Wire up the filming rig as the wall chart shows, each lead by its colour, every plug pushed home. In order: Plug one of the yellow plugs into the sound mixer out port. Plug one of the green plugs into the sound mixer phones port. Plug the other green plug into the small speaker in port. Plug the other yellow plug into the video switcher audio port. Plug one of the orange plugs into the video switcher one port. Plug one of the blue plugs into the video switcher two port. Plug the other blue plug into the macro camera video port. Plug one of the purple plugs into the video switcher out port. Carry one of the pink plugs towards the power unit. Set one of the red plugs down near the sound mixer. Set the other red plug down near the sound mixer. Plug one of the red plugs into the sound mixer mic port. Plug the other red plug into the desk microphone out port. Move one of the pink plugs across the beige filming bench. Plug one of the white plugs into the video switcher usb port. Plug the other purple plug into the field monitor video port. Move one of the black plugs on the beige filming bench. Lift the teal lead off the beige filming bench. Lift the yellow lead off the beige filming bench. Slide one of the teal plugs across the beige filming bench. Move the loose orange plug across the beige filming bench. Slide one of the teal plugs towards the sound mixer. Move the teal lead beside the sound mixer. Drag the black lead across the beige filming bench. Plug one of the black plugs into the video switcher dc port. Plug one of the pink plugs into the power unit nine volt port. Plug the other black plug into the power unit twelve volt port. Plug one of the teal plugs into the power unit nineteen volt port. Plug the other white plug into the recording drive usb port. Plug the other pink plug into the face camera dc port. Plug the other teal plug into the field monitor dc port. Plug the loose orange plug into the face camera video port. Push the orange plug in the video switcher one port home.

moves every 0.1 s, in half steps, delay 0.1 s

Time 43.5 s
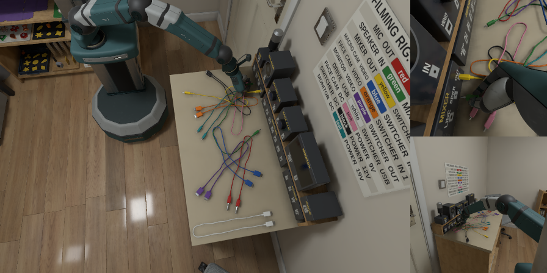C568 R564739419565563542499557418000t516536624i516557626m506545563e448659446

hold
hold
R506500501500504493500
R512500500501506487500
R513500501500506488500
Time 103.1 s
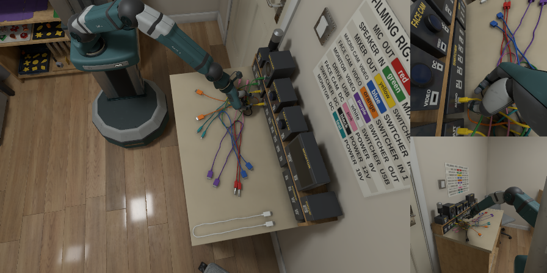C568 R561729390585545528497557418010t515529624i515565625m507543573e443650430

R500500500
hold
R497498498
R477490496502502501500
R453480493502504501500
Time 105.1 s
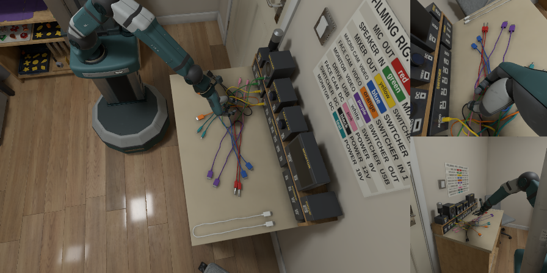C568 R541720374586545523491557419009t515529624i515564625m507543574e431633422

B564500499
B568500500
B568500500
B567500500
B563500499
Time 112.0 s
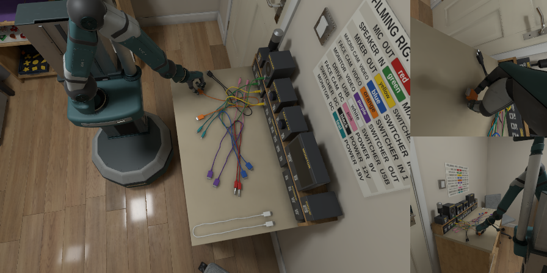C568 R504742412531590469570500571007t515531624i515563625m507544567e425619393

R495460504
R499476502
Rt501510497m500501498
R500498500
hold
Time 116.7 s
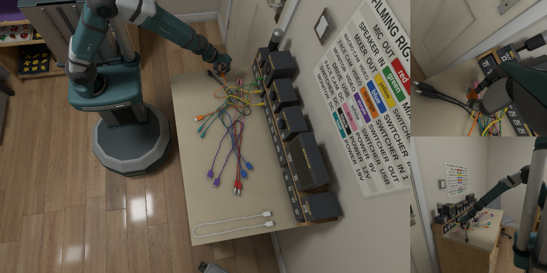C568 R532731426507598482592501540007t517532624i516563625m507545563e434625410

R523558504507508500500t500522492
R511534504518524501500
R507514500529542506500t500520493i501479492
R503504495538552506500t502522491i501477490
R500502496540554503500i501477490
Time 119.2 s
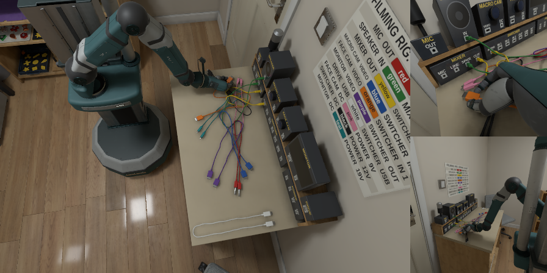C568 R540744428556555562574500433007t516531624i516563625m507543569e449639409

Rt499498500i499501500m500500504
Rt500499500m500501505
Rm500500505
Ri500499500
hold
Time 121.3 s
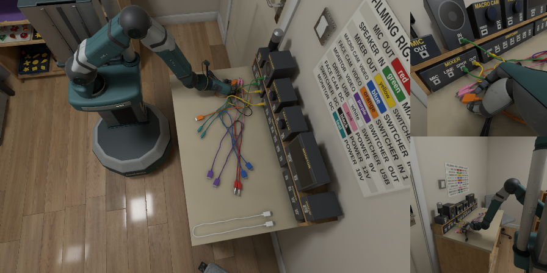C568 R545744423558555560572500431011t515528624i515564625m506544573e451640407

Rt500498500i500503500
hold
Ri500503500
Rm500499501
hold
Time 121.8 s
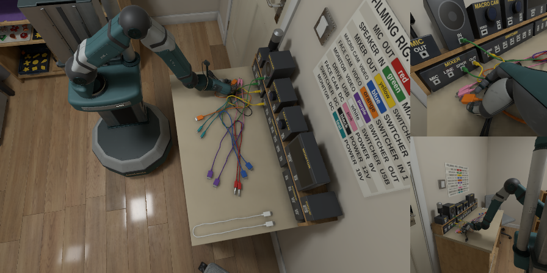C568 R545744423558555560572500431014t515526624i515567625m506544574e451640407

R502500504
R503500506
R505500507
R505500507m500501500
hold
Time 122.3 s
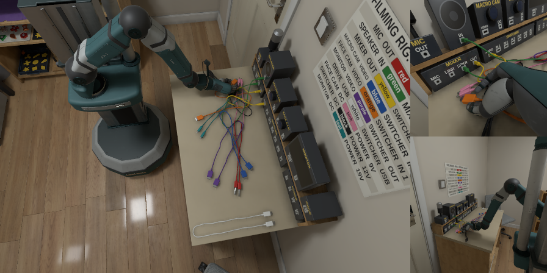C568 R545744424558555560572500431014t515526624i515568625m506543575e451641407

hold
Rm499500499
hold
Rt500505500i500495500
hold
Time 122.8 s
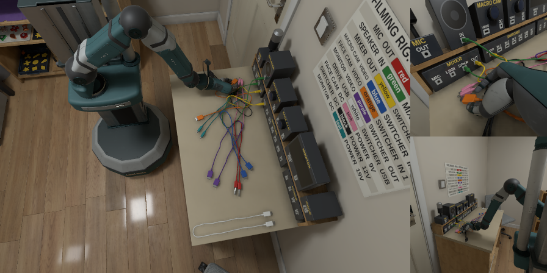C568 R546744424558555561573500431014t515526624i515568625m506543574e451641408

Ri500495500m500500501
Rt500504500i500494500
Rt501505499i501493498m501500500
Rt502518494i503481493m501500497
Rt503530488i505471487
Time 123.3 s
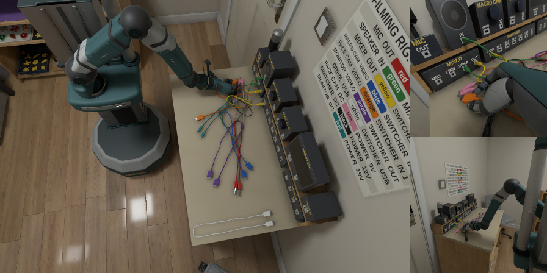C568 R546744424558555561573500431008t515530625i515562626m506543574e451641408

Rt504532487i506470486m500500497
Rm500500497
Rm500500497
Rm500500497
Rm500500497
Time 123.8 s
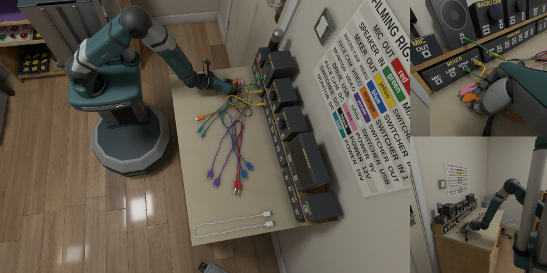C568 R546744424558555561573500431006t515531624i515561625m507543569e451641408

R500496500
R495478497i506470486m500500497
R490458494
R481446493
R474442494m500501498
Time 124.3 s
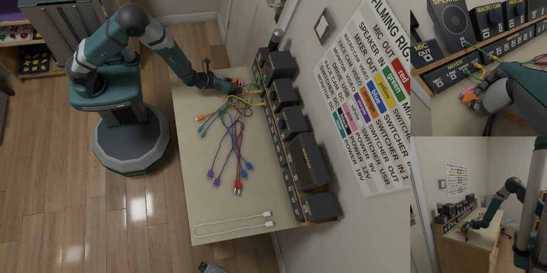C568 R545740424558555560572500431006t515531624i516561625m507543565e448638407

R465436493500502500500
R460430493
R462438494
R470450496
R484472500
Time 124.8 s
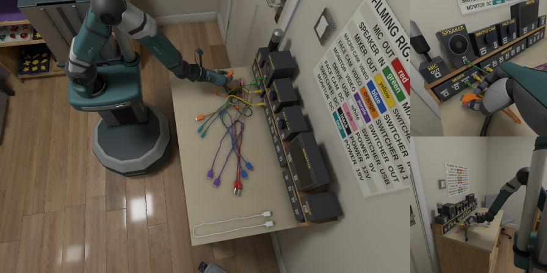C568 R536724421559555560572500430006t515531624i516560625m507544563e434625406

hold
hold
hold
hold
hold
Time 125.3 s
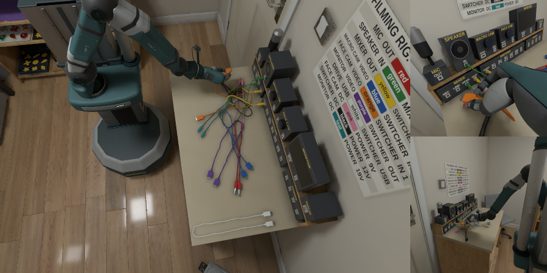C568 R534720421558555560572500430006t515531624i516560625m507544563e430623405

hold
hold
hold
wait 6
R503502471500506500500
R505506440500512500500
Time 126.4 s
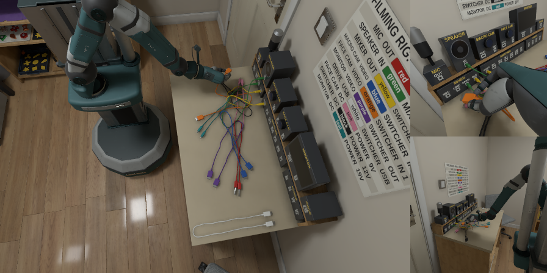C568 R534720421558555560572500430006t515531624i516560625m507544563e430623405

R510510408500518500500
R512514389500522500500
R514516376500524500500
R512516373500524500500
R512514373500524500500
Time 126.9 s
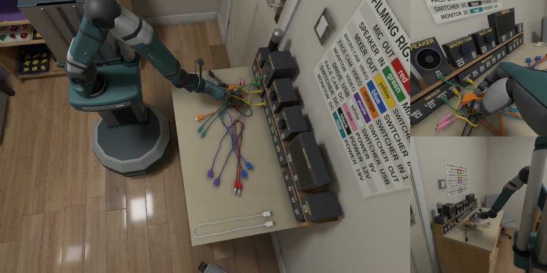C568 R537723398567555550560500420006t515531624i516560625m507544563e433625398

R511512379500522500500
R510510399498518499500
R506508427498512499500
R503504460
R498502483500504500500
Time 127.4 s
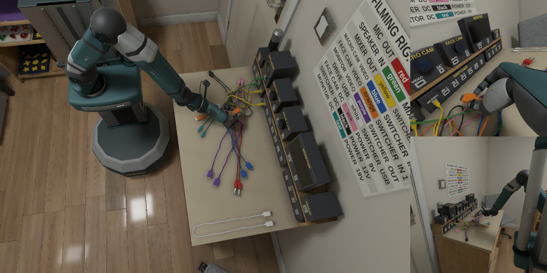C568 R540726372575554539546500411006t515531624i516560625m507544563e437629389

R499500495
hold
hold
hold
hold
B498500500
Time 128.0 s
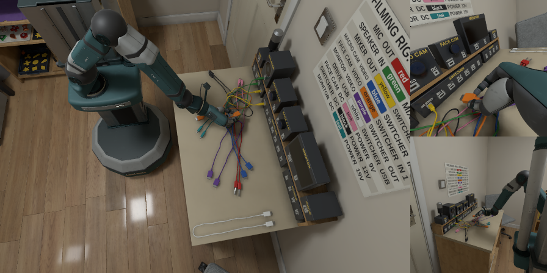C568 R541727370575554538545500411006t515531624i516560625m507544563e437629388

B491500500
B479500500
B466500500
B454500500
B445500500
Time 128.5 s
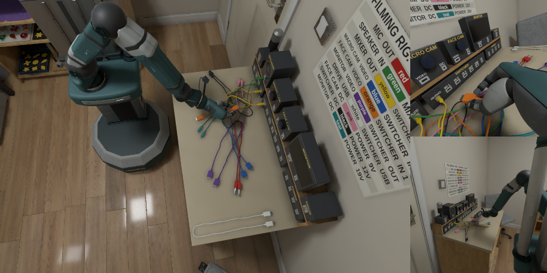C568 R539727380575554538545500411006t515531624i516560625m507544563e436629396

B439500500
B435500500
B433500500
B434500500
R500498500500500500500 B439500500
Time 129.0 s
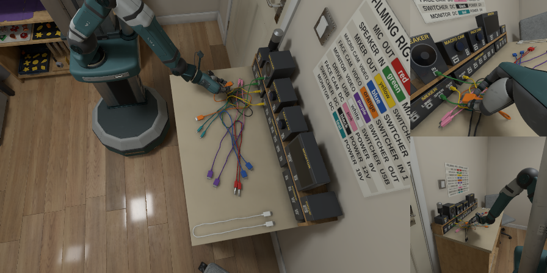C568 R534727412575554538545500411006t515531624i516560625m507544563e431629427

B446500500
R499500497 B455500500
B465500501
B477500501
hold
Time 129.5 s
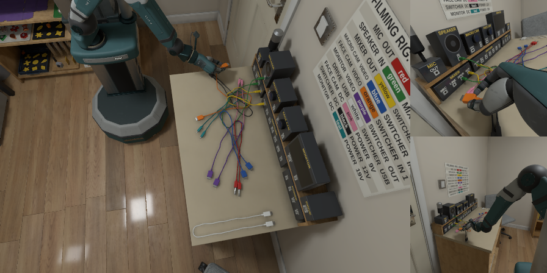C568 R530726436575554538545500411006t515531624i516560625m507544563e427629453

hold
hold
hold
hold
hold
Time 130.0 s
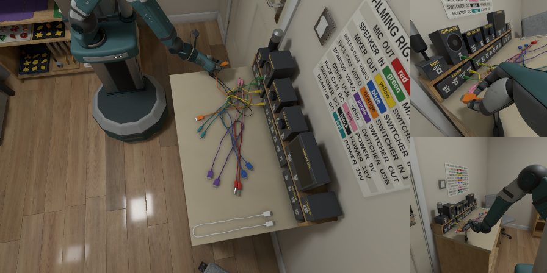C568 R530726437575554538545500411006t515531624i516560625m507544563e426629456

hold
hold
hold
hold
R512500472500504500500
R525500441501510498500
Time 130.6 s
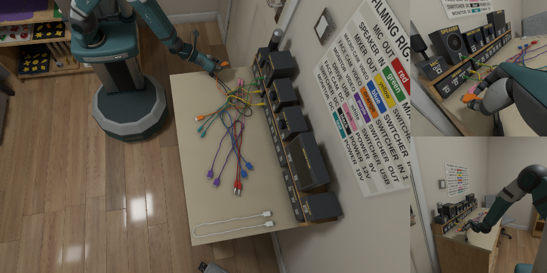C568 R530726437575554538545500411006t515531624i516560625m507544563e426629456

R539500409503514499500
R548498391503516499500
R550498383503518499500
R550500379504518498500
R549500376502516497500
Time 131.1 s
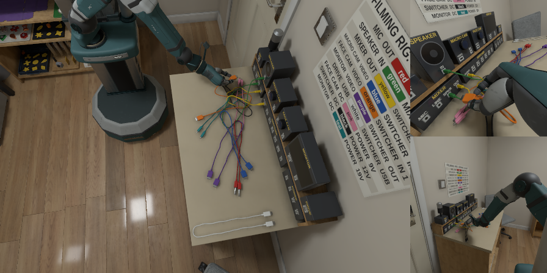C568 R541726415579553530534502406006t515531624i516560625m507544563e432636448

R549500376501516498500t503532487m500501500
R549500376501514498500
R554504383502514497500
R570526411
R581550445501502498500
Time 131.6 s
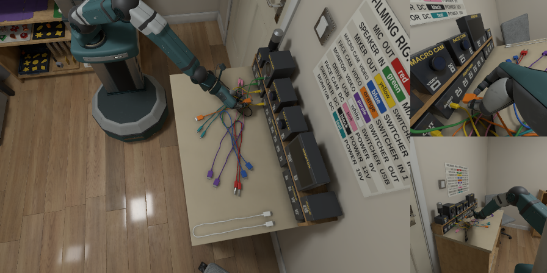C568 R555726385583551521522503403007t515531624i515561625m507545563e439651436

R567560477
R539552493498498499500
R515530497
hold
R501500498
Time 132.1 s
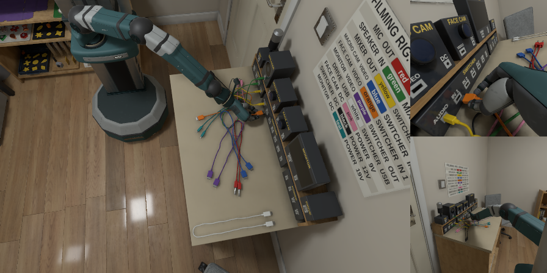C568 R569739378583551521522504403007t515531624i515561625m507545563e448673432

hold
R500500500
hold
hold
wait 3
R509500501
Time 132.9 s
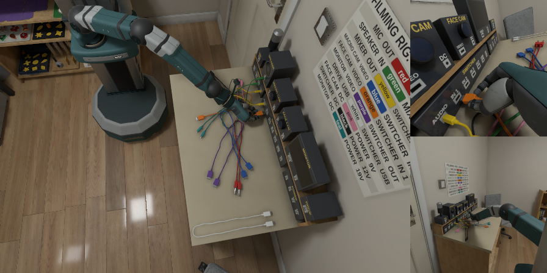C568 R569739378584551521522503403007t515531624i515561625m507545563e448673431

R515500502501500498500
R515502502
R512500503500500500500
R511498502
R511500502
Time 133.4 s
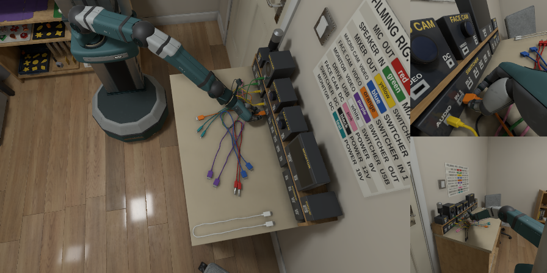C568 R572738379584550521523504403007t514531624i515561625m507545563e449677432

R506500501500500500500
hold
hold
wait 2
R504500505
R506500510498498499500
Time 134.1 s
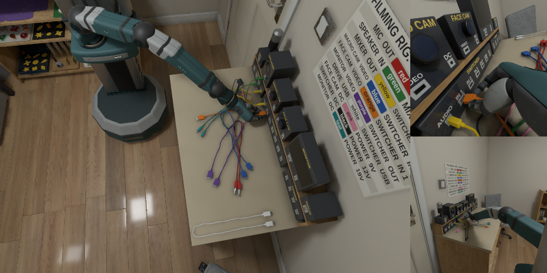C568 R573739379584550522523504403007t514531624i515561625m507545563e449678432

R510500515
R515502518500498500500
R518504520500496500500t506531487
R518504520
R515504518
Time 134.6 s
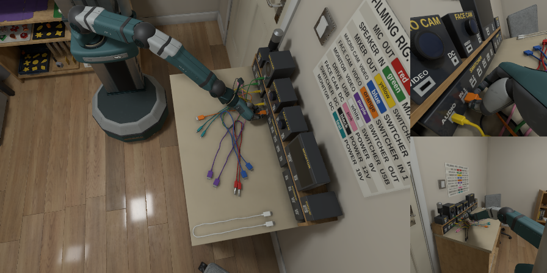C568 R574739380583550522524503403006t513532624i515561626m507545563e450679432

hold
hold
R509502512t503523491i504476490
R508502510t501508498i501491498
R506502506t500499500i500501500
R502500504500500500500t500496500i500502500
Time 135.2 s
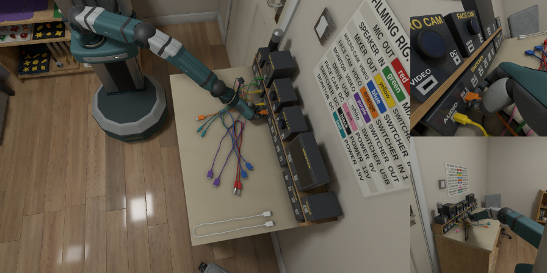C568 R575739381583550523524503403007t514532624i515563626m507545563e450679433

R493492500t501494500i500503499
R482484499500502500500t501492500i500505499m500498503
R471476494t501495500m500499503
R464476495500502500500m499498508
R454472496500504500500i501500500m499499507
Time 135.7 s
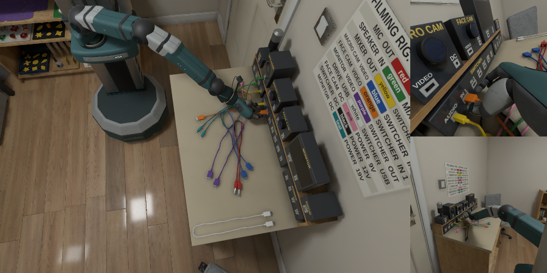C568 R572736381584550522524503403017t515525624i515570625m507544565e448674433

R446470496i500499500m499500506
R446472496502504501500m500500502
R454476499m500501502
R473486503i500499500
R491494504499500502500m500501502
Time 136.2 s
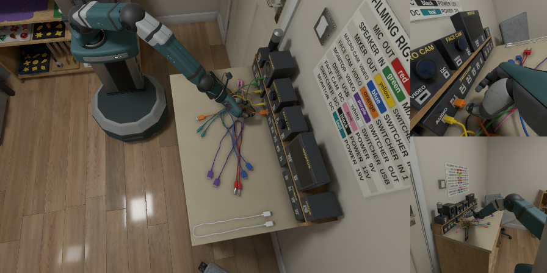C568 R559729379585550519520504402017t515524624i515570625m506543572e442658433

hold
R502500501500500500500
hold
B508500500
B521500500
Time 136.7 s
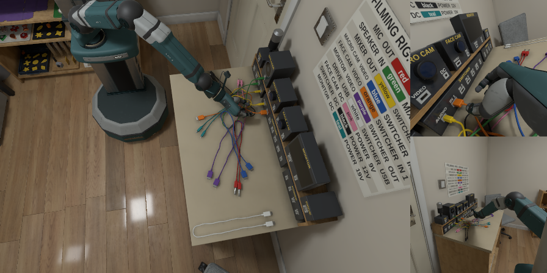C568 R558728379584550519520503402018t515524624i515570625m506544574e441656433

R500502496 B536500500
B548500500
B557500500
B561500500
B560500499
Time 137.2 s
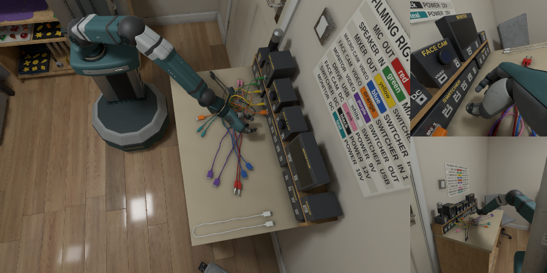C568 R562728357584550519520503402018t515524624i515570625m506544574e444656414

B554500499
B546500500
B533500500
B518500500
hold
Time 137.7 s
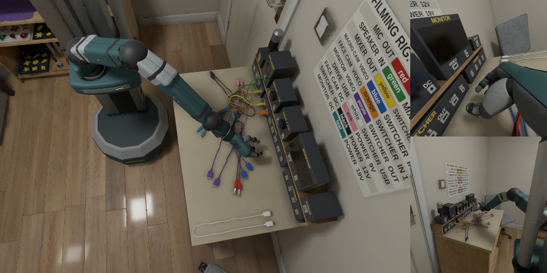C568 R566729333584550519520504402018t515524624i515570625m506544574e449656389

hold
hold
hold
R490502473494498515500t500501500
R481502445485494533500t500505499i500495499m500500499
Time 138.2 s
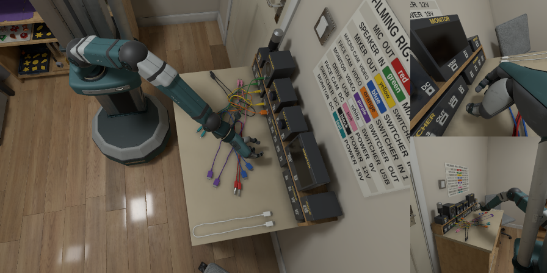C568 R565729333584551519520503402018t515524624i515570625m506544574e449656387

R473506412481488549500t500499500i500501500m500500501
R468514396480482558500t500503500i500497500m500500499
R469534406486482552500t500498501i500501501m500500501
R474556429491484539500
R486562461495490520500i500501500
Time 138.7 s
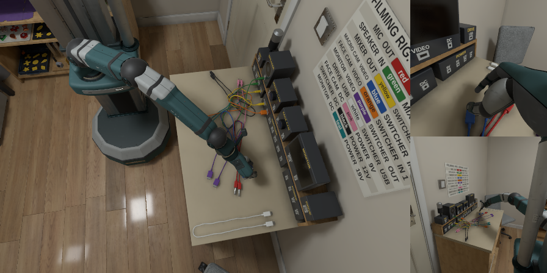C568 R558735311552583518532500405015t515526624i515568626m506543574e448666378

R496550486
R513528505500498500500
R529512514500496500500
R536504518500494500500
R536504521500494500500
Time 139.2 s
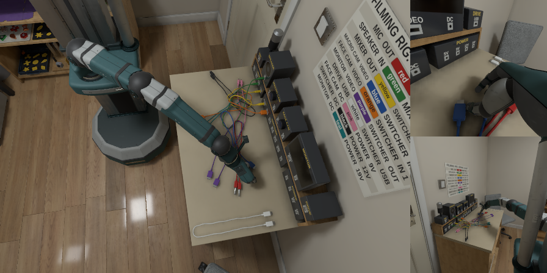C568 R560744310546587519537500407016t515525625i515569625m506544575e451681375

R530504527
R526504531499494497500
R521504535498494499500
R521504535500494500500
R523504536500494500500t499497500
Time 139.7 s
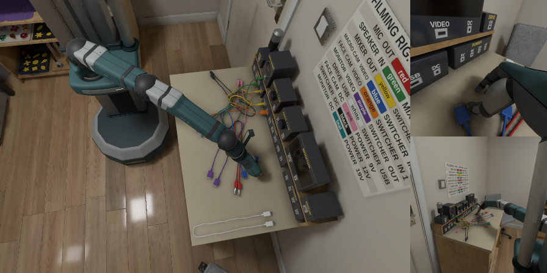C568 R567744318545587520541500409015t516527624i515569625m506544575e454688378

R522502534
R516490523501498498500
R506478513t499497500
R491472507502506492500t500499500
R473476507505512484500t500501500
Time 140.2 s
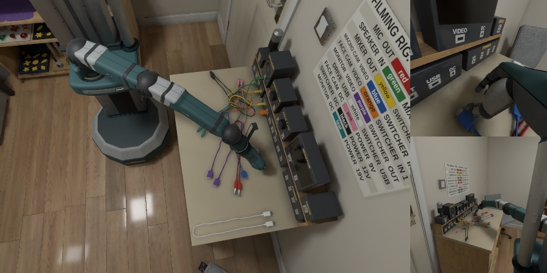C568 R570741324546586522543500410018t515524624i515569625m506544575e456687381

R456482511506518474500
R442488517511524462500
R432492521515528455500
R435494520515524458500
R446496517514518464500
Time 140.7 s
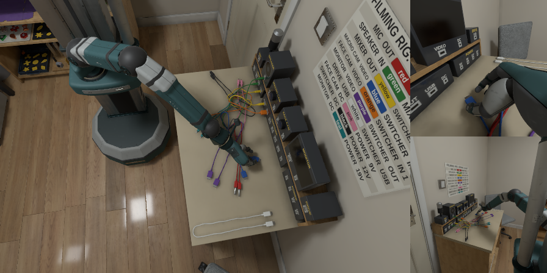C568 R558736327573566517524498403017t515525624i515569625m506544575e448659384

R468500511509512477500
hold
hold
R502500501500500500500
R500500500
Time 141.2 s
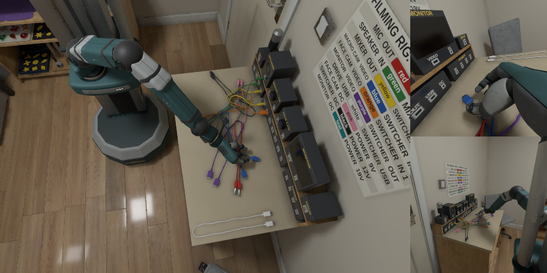C568 R553735329583554515517500402016t515525624i515569625m506544575e445653385

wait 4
R501500498
hold
hold
hold
R515512495t500497500i500503500
R531524490500498500500
